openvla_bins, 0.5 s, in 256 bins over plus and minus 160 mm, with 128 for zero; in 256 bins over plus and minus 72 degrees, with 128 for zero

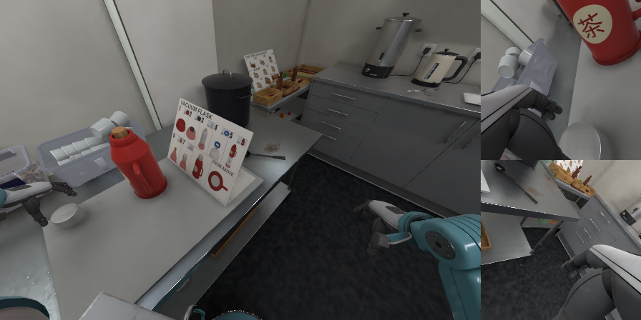R 347 192 456, 0 73 68, 25 -66 71, 96, tips 15 -12 123, 21 106 124, 4 106 125. L -600 155 539, 0 72 69, -7 69 -72, 93, tips 15 7 125, 21 -101 126, 4 -101 125. Base. Head 14 43. Camera 575, 0 -73 -68

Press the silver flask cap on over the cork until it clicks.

128 128 128 128 128 128 255 128 128 128 128 128 128 128 128 128 127 148 142 126 128 128 215 128 123 128 128 133 127 128 135 128 128 128 128 128 128
